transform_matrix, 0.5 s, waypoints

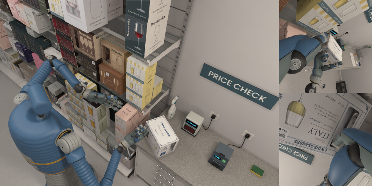R 580 -565 260, 41 -26 87, 89 -6 -44, 108, tips 31 -18 196, 27 168 197, 10 65 103, -19 60 95. L 430 -259 393, -36 -92 -16, -87 26 43, 46, tips 92 -165 118, 47 -229 155, 7 -245 163, -30 -226 162. Camera -297 -1078 1735, 57 40 -72, 62 -78 6
right matrix: -0.171 0.894 0.414 0.580 -0.963 -0.063 -0.262 -0.565 -0.208 -0.443 0.872 0.260; gripper: 0.108; thumb: 0.031 -0.018 0.196; index: 0.027 0.168 0.197; middle: 0.010 0.065 0.103; ring: -0.019 0.060 0.095
left matrix: 0.351 -0.866 -0.357 0.430 -0.289 0.263 -0.920 -0.259 0.891 0.426 -0.158 0.393; gripper: 0.046; thumb: 0.092 -0.165 0.118; index: 0.047 -0.229 0.155; middle: 0.007 -0.245 0.163; ring: -0.030 -0.226 0.162

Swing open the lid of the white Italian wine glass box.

right matrix: -0.162 0.909 0.385 0.578 -0.965 -0.064 -0.254 -0.564 -0.206 -0.412 0.887 0.247; index: 0.027 0.167 0.198; middle: 0.010 0.065 0.104; ring: -0.019 0.061 0.095
left matrix: 0.351 -0.866 -0.357 0.430 -0.289 0.262 -0.921 -0.259 0.891 0.426 -0.159 0.393; gripper: 0.045; thumb: 0.092 -0.165 0.119; middle: 0.008 -0.244 0.164; ring: -0.031 -0.231 0.155
